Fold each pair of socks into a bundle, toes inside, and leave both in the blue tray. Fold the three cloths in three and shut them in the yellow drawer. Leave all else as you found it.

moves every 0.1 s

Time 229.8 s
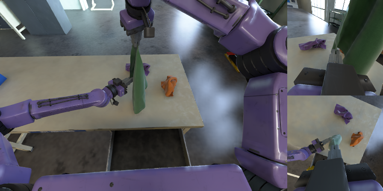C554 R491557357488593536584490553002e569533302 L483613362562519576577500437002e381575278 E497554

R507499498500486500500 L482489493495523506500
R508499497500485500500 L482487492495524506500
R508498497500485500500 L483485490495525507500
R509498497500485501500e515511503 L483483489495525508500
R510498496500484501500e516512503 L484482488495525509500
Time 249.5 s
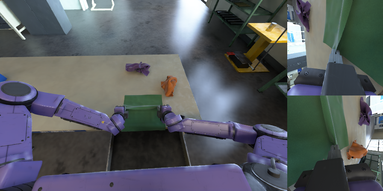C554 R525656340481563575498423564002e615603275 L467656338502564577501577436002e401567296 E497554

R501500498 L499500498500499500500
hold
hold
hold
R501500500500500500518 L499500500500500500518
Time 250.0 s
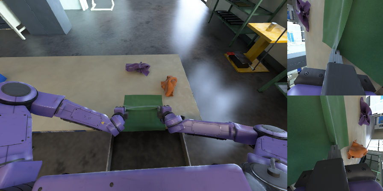C554 R525656339481563575498423564002e615603275 L467656337502564576502576436002e401567296 E497554

hold
hold
hold
R502499497500501500500 L498499497501500500500
R506499493502502499500 L494498493502500500500
R507498487503503498500e504490504 L491498487504500500500
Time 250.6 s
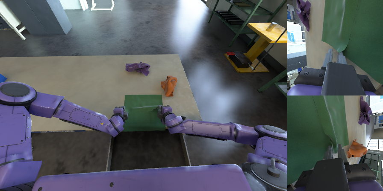C554 R527656338482563576499423563020e615602274 L466655336502564577502577436020e401567295 E497554

R508497483505503498500e501473520 L490497483506499501500
R508496482506503498500e494456537 L491497482507499501500
R509497483507504497500e490453542 L492497482507499501500
R511497480508505497500e484460539 L494497479508499501500
R511497474510506496500e479476533 L497496472511499501500
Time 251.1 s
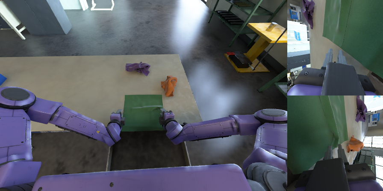C554 R529654331486557581499418558020e614590285 L463654330500558582502582442020e398571294 E497554

R508496467512506496500e477493527 L501496465513499501500
R505496462513506497500e475509521 L506496461514499501500e506542497
R501497459513505497500e474521515 L510497459513499501500e514543502
R498498458513505498500e473531510 L513498459513499501500e520544502
R496500457512504498500e474537504 L514500459511499501500e518550496
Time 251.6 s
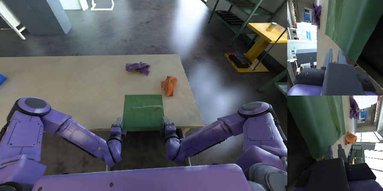C554 R531653316495542590499409542020e605591293 L465653314498542591501591458020e400584293 E497554

R495501457511503498500e476540498 L514501459510499500500e512555487
R495503458509502499500e481540492 L513503459509499500500
R494505461507501499500 L511506461507500500500
R495506466505501500500 L509507466506500500500
R497506473504501500500 L507507473
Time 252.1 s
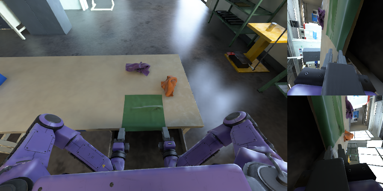C554 R529655301498533594499406533020e598606290 L470655300497533594501594467020e403604287 E497554

R498505480 L505505480503500500500
hold
R499502494 L501502494
hold
hold
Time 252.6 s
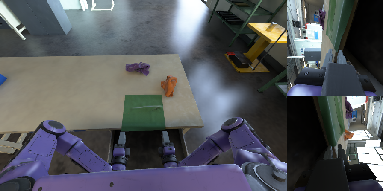C554 R529656297498531595499405531020e598612286 L470656296497531595501595469020e403610283 E497554

hold
R500505501500499500532 L500505501500500500532
R500510503 L500510503
R500513507501499500500 L500513507
R500514511e491494512 L500513511500501501500
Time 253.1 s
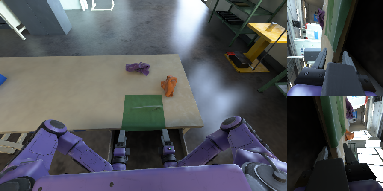C554 R529658298498531595499405531052e597611287 L470659297497531595501595469052e404610283 E497554

R500511515e488489517 L500510515
R500507518 L500507518
R500504519 L499504518
R499501517 L499502516
R500501511 L500500511
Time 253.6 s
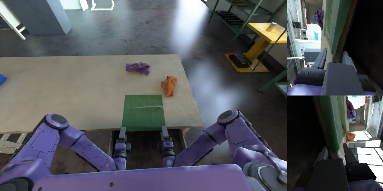C554 R529661304497530595499405530052e593607293 L470661303498531595500595469052e407606288 E497554

R500500506 L500500506
hold
hold
hold
R500500500500500500460 L500500500500500500460
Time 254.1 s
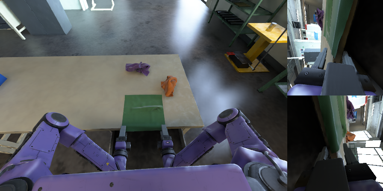C554 R529661306497531595499405531052e593606294 L470661304498531595500595469050e407605289 E497554

R500500500500500500460 L500500500500500500460
R500500500500500500460 L500500500500500500465
R500500500500500500486
R500500500
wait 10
R500495500499500500500 L500495500499500499500
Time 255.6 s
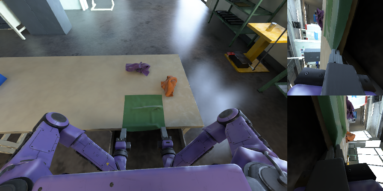C554 R529661306497530595499405530010e593606294 L470661304498531595500595469002e407605289 E497554

R500490500498500500500 L501489501498499499500
R501482501494501500500 L501482502495499500500
R501477504491502499500 L501477505492498500500
R501475508487504498500 L501475509488497501500
R500475514485505497500 L500474514485495501500
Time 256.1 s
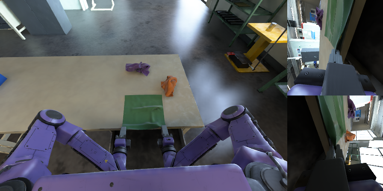C554 R529656306499536593499407536010e596601295 L470656305497536593501593464002e405600291 E497554

R500476519483505497500 L500476519483495502500
R499477523483505497500 L500477522482495502500
R499479524482504497500 L500479524481495502500
R499480524481504497500 L500480524481496502500
R499480524480503498500 L500480524480497501500
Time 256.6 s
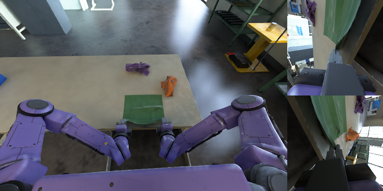C554 R529647315507558581498419558009e599587299 L470647313489558581502582442002e402586294 E497554

R499480524479502499500 L500480523478499501500
R499480524478500500500 L500480524477500500500e485465495
R499481524477500500500 L500481524477500499500e485471493
R499482525477500500500 L500482526477500498500e488476493
R499485526477500500500 L500484526477500498500e492482495
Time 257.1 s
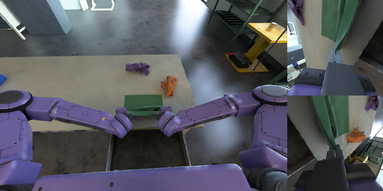C554 R529640323509577563498436577009e604573298 L470640322487577563502564423002e396573293 E497554

R499489527477500500500 L500489527477500498500e495487498
R499494527477499501500 L500494527477501498500e499494500
R499499528478499502500 L501499527478501497500
R499503528478499502500 L501503528478501497500
R500506529479499502500 L501507528478500497500
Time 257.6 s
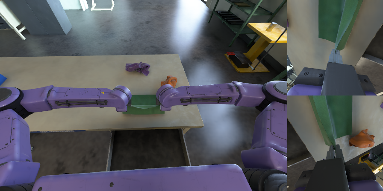C554 R529637335509593535498465594009e604569298 L470637333489593535503535406002e396570293 E497554

R500509529479499502500e488505509 L500509529478500497500
R500511529479500503500e484508511 L500511529479500496500
R499513528479500503500e481511512 L500512528479501496500
R499514527479500503500e478512513 L500514527480501495500
R499514526480500503500 L499514526480501496500
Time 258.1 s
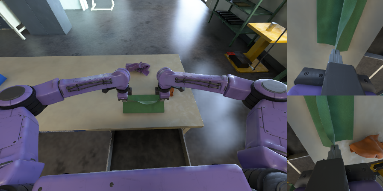C554 R529642345506600507498493600002e598571302 L470641344494600507503507400002e403572297 E497554

R500517524481500503500 L499518524481500496500
R500519523482500503500 L500519523482500496500
R500522522483500503500 L500522522483499496500
R500523521484500503500 L500523521484499496500
R499523519484500503500 L500523519485499496500
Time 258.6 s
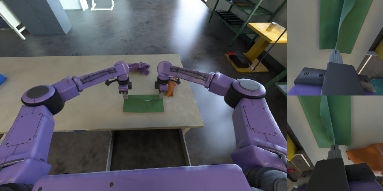C554 R529649354502598482497518598002e586576307 L470649353499598482503482402002e415578302 E497554

R500522516486500502500 L500522516486500497500
R500519512488500501500 L500519513488500499500
R500514509491500500500 L500514509491500500500
R500509505494500500500 L500509505494500500500
hold
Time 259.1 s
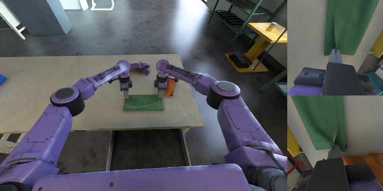C554 R528656359500594467497533594002e573582310 L470656358501594467502467406002e431584304 E497554

hold
hold
hold
hold
R500500500500500500520 L500500500500500500520
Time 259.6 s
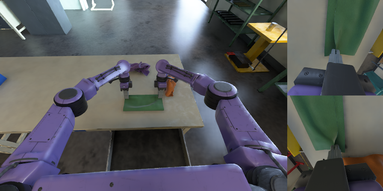C554 R529656360500594466497534594004e572583310 L470656358501594466502466406002e433584304 E497554

hold
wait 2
R500499501 L499500500
R501498504500501499500 L497499504
R503496508 L495497507
R504490510502501499500 L495491509502500501500
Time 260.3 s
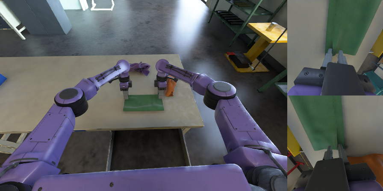C554 R529656360501594466497534594022e571582310 L470656359501594466502466406022e434584304 E497554

R504485509504500500500 L495485509504500501500
R503480507506500500500e513491499 L496480507506500501500e483490501
R502480504507500500500 L497479504507500500500
R501484499509500500500 L498484499509500500500
R499491492510500500500 L500490492510500500500
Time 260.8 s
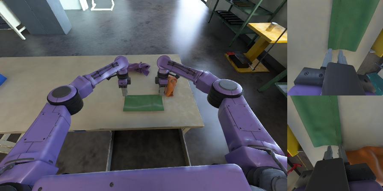C554 R530650363501596472498528596022e575579310 L468650362501596473502473404022e428581304 E497554

R499496483510500500500 L502496483510500500500
R498499476510500500500 L503498476511500500500
R497499472511500501500 L504499472511500500500e460495489
R496500471511500501500 L505500471511500500500e464497488
R496502473510500501500 L505503473510500500500
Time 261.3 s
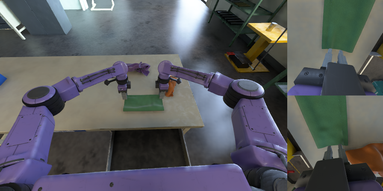C554 R529649355501599487498513599022e588576306 L469649354500599487503487401022e412578301 E497554

R496505477509500500500 L506506477509500500500
R496510481508500500500 L505510481507500500500
R496513484507500500500e512507493 L505513485506500500500
R497514487505500500500 L504514488505500500500
R497512491504500501500 L503513491504500500500
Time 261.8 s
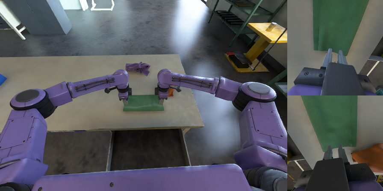C554 R528652348501600497498503600022e595577303 L471652347500600497503497400022e406579298 E497554

R498509494 L502509494503500500500
hold
hold
hold
hold
R500501500 L500501500
